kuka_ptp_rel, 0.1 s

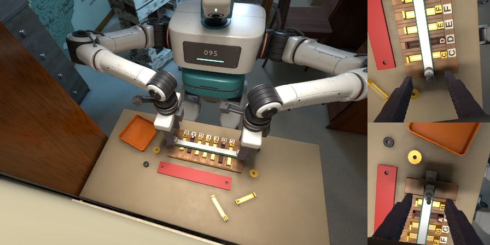R joints 114 28 -98 104 -69 88 -15, 410 -82 103, 1 0 -100, -100 0 -1, 57. L joints 115 42 -100 110 -71 90 -24, 411 166 104, 1 0 -100, -100 0 -1, 57. Torso joints 249. Base. Camera 704 79 715, -49 -19 -85, -25 97 -7

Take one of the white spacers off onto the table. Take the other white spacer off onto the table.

R: PTP_REL {A1 -0.86, A2 0.11, A3 -0.57, A4 0.71, A5 -1.08, A6 -0.93, A7 0.46}
L: PTP_REL {A1 -0.95, A2 0.16, A3 -0.49, A4 0.58, A5 -1.13, A6 -0.95, A7 0.31}
